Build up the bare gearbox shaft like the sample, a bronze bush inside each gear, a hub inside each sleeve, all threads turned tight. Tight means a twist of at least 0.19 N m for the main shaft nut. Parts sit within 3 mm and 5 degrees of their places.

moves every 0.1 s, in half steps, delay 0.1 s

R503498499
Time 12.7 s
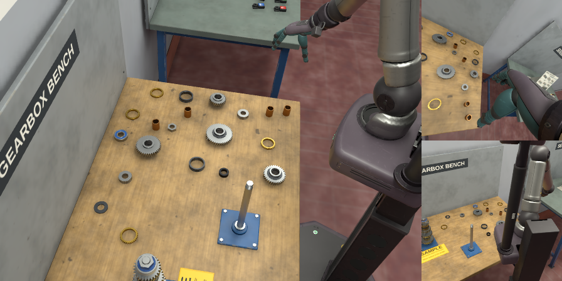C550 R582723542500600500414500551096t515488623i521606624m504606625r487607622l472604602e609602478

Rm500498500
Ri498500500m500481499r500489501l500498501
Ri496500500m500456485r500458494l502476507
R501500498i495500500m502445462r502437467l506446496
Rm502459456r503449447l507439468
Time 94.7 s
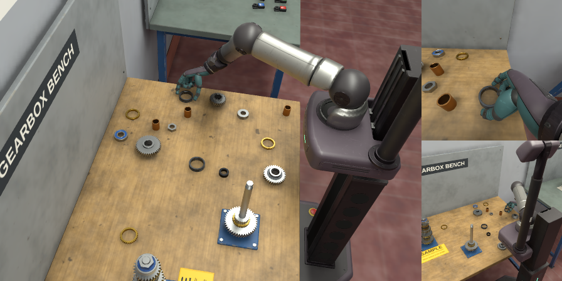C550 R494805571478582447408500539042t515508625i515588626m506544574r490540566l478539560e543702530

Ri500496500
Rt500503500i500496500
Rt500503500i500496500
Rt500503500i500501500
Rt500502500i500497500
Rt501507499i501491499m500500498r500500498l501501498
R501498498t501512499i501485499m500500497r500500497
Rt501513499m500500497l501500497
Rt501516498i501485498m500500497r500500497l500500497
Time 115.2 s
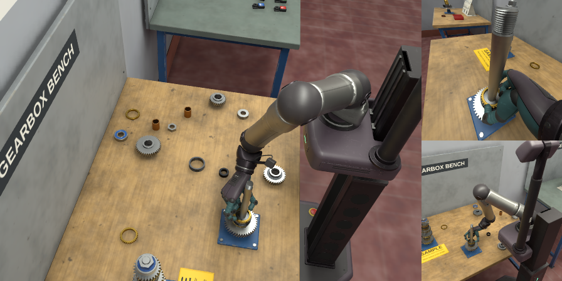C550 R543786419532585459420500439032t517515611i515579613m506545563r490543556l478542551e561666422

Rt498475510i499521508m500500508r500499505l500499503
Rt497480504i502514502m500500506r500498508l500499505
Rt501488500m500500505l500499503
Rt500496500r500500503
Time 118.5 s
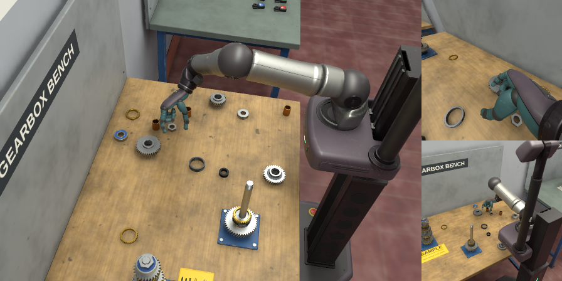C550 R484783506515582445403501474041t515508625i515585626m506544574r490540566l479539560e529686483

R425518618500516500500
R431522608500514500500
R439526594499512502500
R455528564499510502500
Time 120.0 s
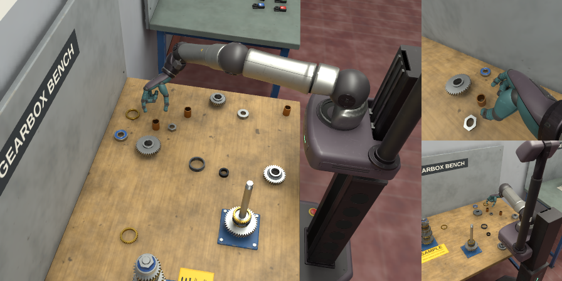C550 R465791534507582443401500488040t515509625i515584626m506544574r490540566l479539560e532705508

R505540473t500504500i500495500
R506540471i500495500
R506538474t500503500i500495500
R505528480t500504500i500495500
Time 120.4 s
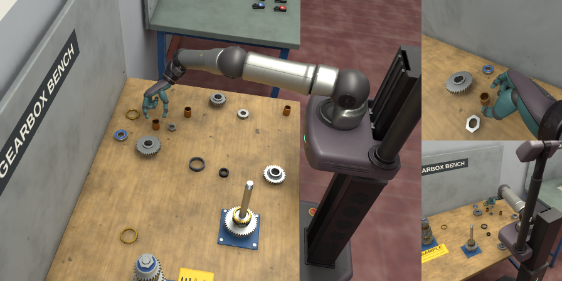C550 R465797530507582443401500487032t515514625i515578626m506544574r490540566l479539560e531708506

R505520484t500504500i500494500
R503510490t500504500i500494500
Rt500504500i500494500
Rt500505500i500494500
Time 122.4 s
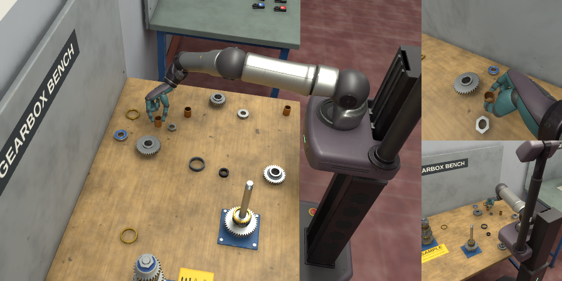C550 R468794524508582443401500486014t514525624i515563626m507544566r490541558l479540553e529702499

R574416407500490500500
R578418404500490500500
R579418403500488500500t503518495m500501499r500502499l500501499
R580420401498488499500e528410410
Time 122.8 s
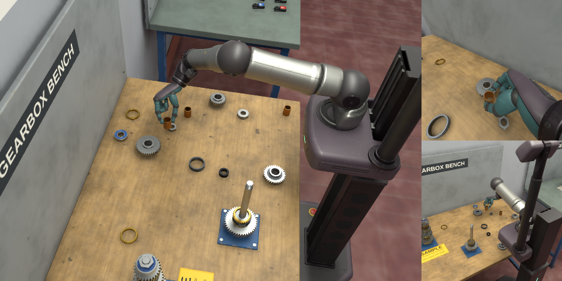C550 R479780510510582444402500481014t514525624i515563626m507544563r490542556l478541551e529686485

R580420401498488499500e534414411
R581420402498486499500
R580418404498486499500
R580418404499484497500
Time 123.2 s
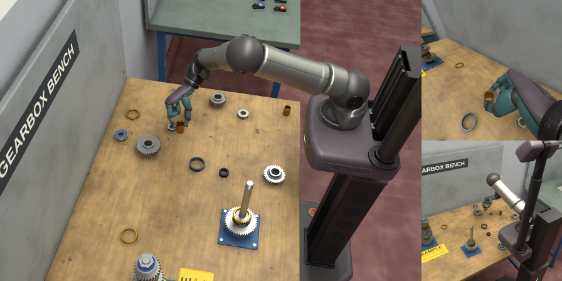C550 R491768494514582445403499475014t515525624i515563626m507545562r490543556l478542551e534671470

R577416406499482497500
R576416403499478497500
R574420402500474500500
R576426396500474500500e586426437
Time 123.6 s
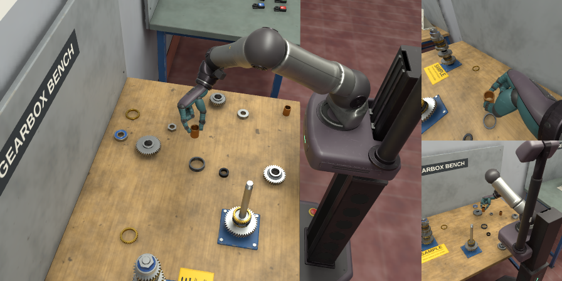C550 R504754479519582446406500467014t515525624i515563626m507545562r490543556l478542551e545656458

R576436392500476500500e592432438
R578442388498480499500e601434444
R577448385498482499500
R577450385498484499500
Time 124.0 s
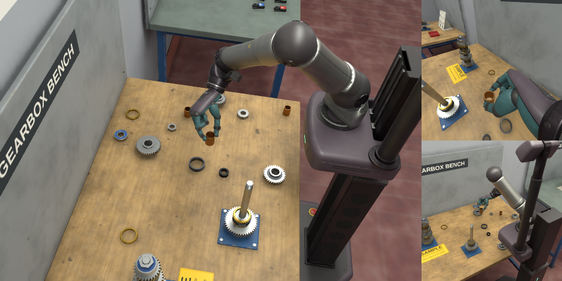C550 R516744461526582449411500455014t515525624i515563626m507545562r490543556l478542551e560644448

R577454385498486499500
R580456385500486500500
R580460385500488500500e628444499
R576466387500486500500e620452509
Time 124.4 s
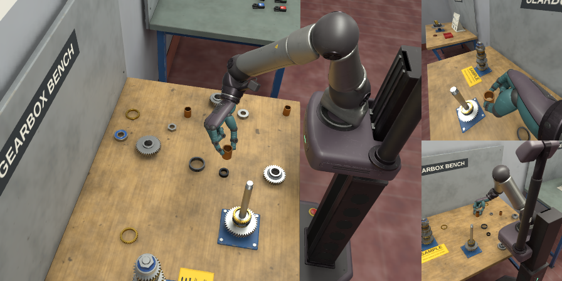C550 R528736442530582451415500447014t515525624i515563626m507545562r490543556l478542551e579633443

R571474396498488499500e602462516
R558484414498488499500e574472516
R543496439e544486508
R526504464500494500500
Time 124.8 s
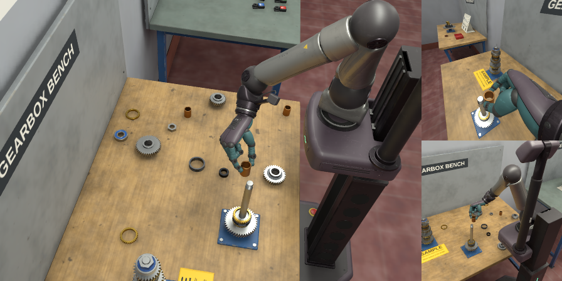C550 R539732425534582453419500441014t515525624i515563626m507545562r490543556l478542551e597626445

R515506483
hold
hold
hold
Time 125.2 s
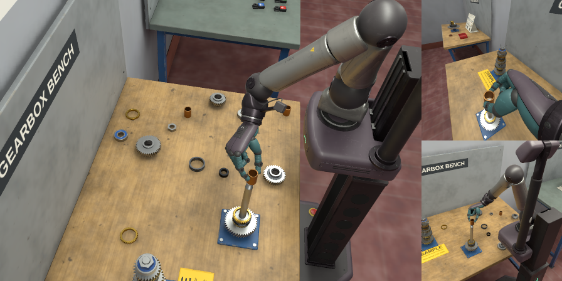C550 R543732420535582455420500439014t515525624i515563626m507545562r490543556l478542551e599626445

hold
Rt500518495
hold
R501498503
hold
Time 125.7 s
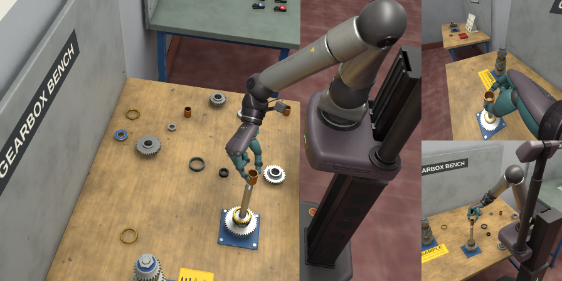C550 R543732420535582454420500439014t514525624i515563626m507545562r490543556l478542551e599626445

hold
R499504502499500502500t503518496
R497512501
R497522501
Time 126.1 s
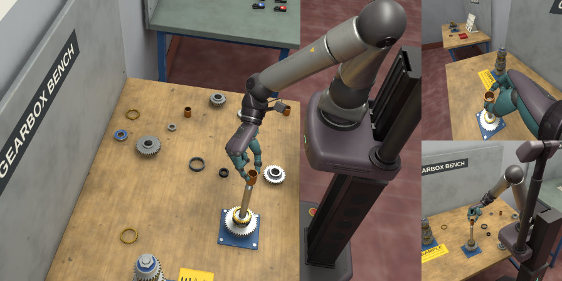C550 R542733420535582454420500439014t514525624i515563626m507545562r490543556l478542551e599626445

R497530501501500503500
R499536502
R501546503
R503562502
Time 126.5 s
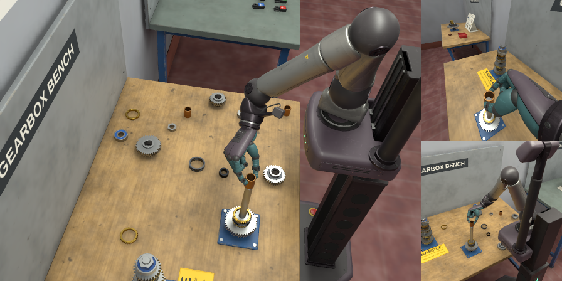C550 R542738420534582454420499439014t515525625i515563626m507545562r490543556l478542551e595629441

R501578503e432562439
R502598501e418580430
R501612503e409596430
R501620503e405608437
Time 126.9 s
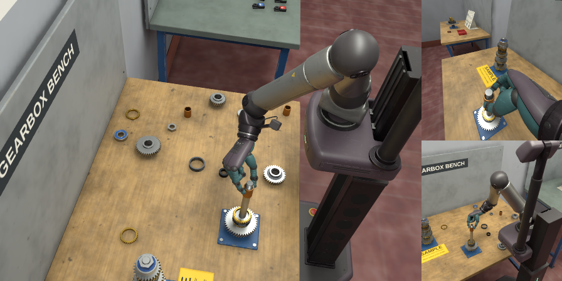C550 R542751420534582455421499439014t515525625i515562626m507545562r490543556l478542551e585637432

R501620503e411612447
R501612503e422606459
R502598504e437596469
R502574504e455574478
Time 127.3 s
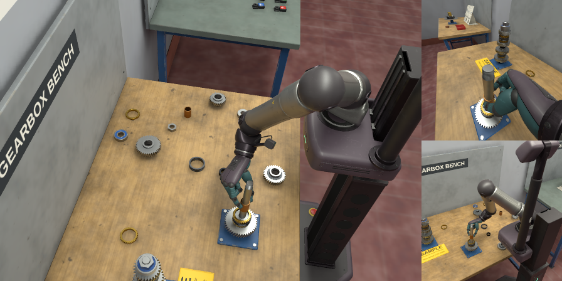C550 R542770420534582455421499439014t515524625i515562626m507545562r490543556l478542551e571654423

R503552502
R503528502
hold
hold
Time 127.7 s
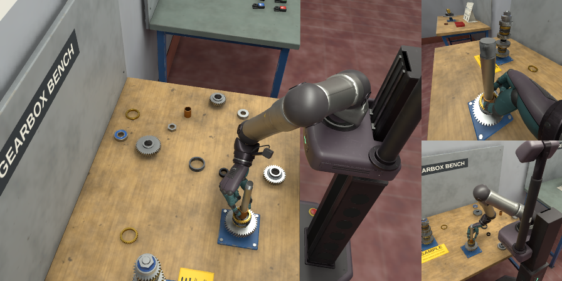C550 R542779420534582454420499439014t515524625i515562626m507545562r490543556l478542551e564665420

hold
R502500501t500514497i502486496
R501498503t500505499i501495499
R493482512t500499500i500501500
R486462524t500497500i500503500
R478442533t500495500i500505500
R473436542t500485499i500518499m500499505r500498504l500498504e508454530
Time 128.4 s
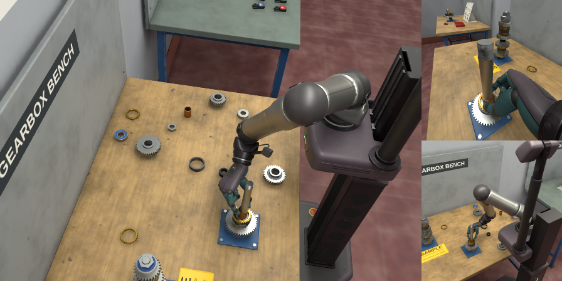C550 R541777421534583455420499439017t515523625i515564626m507545562r490543556l478542551e564663421

R462450549500504500500t500476499i500528499m500499504l500499503e493472531
R447470562500506500500t500471498i500534498m500500506r500498507l501498506e473494530
R428492578500508500500t500479499i500524498m499500506r500500504e445518537
R413506595500508500500t500488499i500513498m499500506r500500504l500500503e426538547
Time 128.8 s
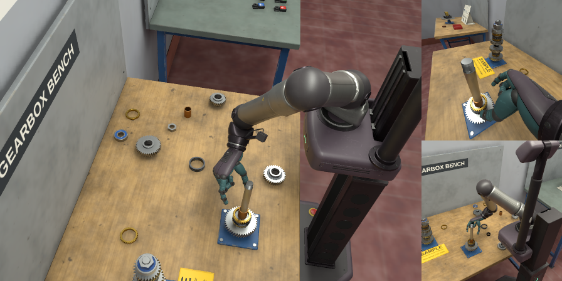C550 R535769428533583454420499441054t515499624i515593626m507544567r490541560l478540554e564658426

R404516603500510500500m500499505r500500502l500500502e419548554
R402520607500510500500r500500502l500500502e418554560
R402524607502510501500r500500502e422556565
R402526607502510501500e427558568
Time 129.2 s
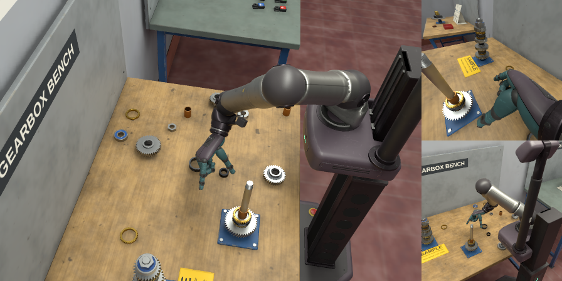C550 R520770444531583452417499445072t515488623i515606623m506543574r490541564l478540558e551664434

R402528607502512501500r500499501e432560571
R400528606502512501500
R402528607502512501500
R402526607502514501500
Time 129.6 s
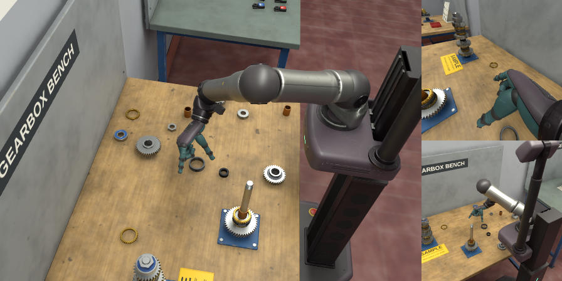C550 R503775460528583451414500450072t515488623i515606624m507543574r490540566l478540559e540674446

R402524607502520501500
R404520608502528501500
R405518609503534502500e471546573
R409520611503536502500e475546574
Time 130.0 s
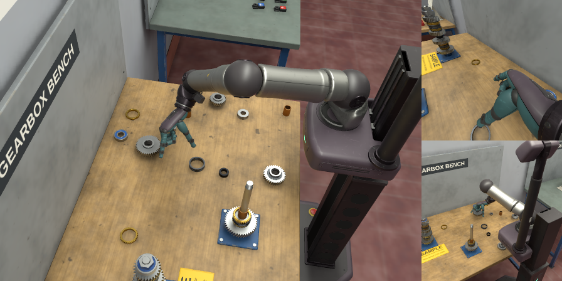C550 R487779478523583450409500458072t515488623i515606624m507543574r490540566l478540559e532682460

R409526611503534502500e478556573
R411534608503530502500
R417542597503526502500
R427546580503522502500
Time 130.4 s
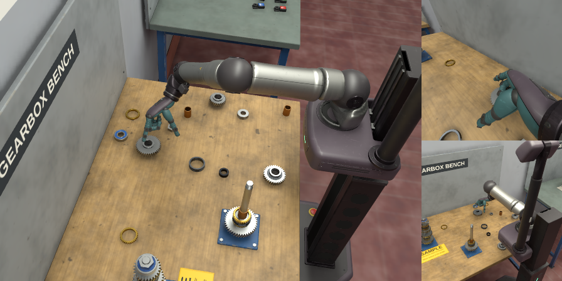C550 R472783495514584448403501475072t515488623i515606624m507543574r490540566l478540559e528690472

R448546553502518501500
R468540527502514501500
R486526508
hold
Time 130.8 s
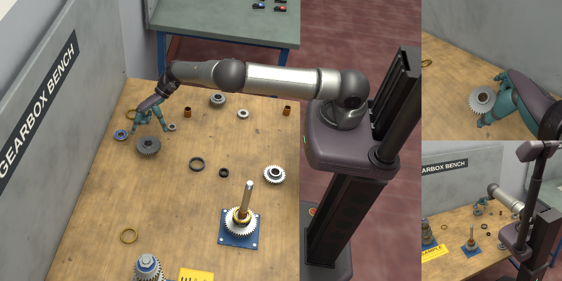C550 R461791506509585447401501486072t515488623i515606624m507543574r490540566l478540559e527699481

hold
hold
hold
hold
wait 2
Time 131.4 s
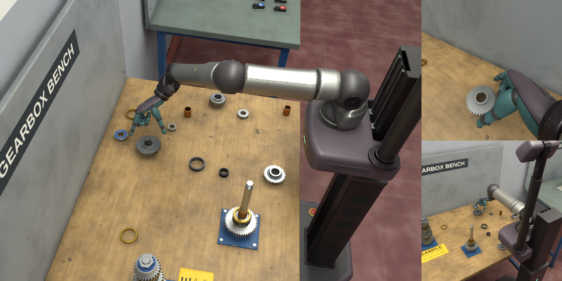C550 R461793506507585448401501488072t515488623i515606624m507543574r490540566l478540559e527700481

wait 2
Ri501500500m500500501
Ri503500500m499501511
Ri506500501m498510532
Ri507500500m499539546
Rm501559537
Ri503500500m502544519
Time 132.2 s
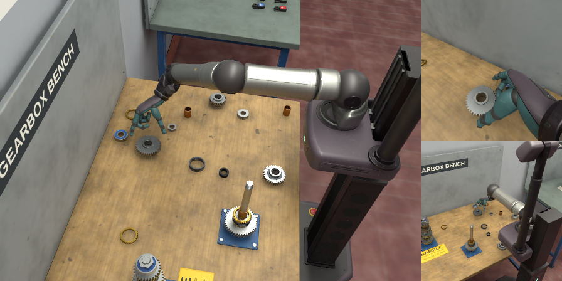C550 R461793506507585448401501488077t515488623i521606624m505554608r490540566l478540559e527700481

Rm501525502
Rm500511499
hold
hold
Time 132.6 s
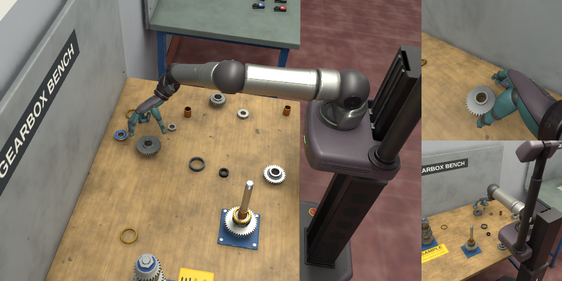C550 R461793506507585448401501487096t515488623i524606624m506602625r490540566l478540559e527700481

hold
hold
Rt500502501i500499501m500499501
hold
Rt500501500m500499500
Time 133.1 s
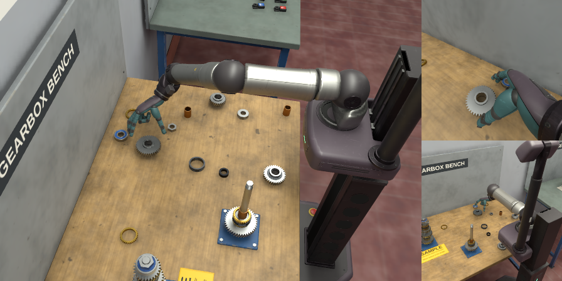C550 R461793506507585448401501487096t515488623i524606624m506606625r490540566l478540559e527700481

hold
hold
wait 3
R503524483
R505548468
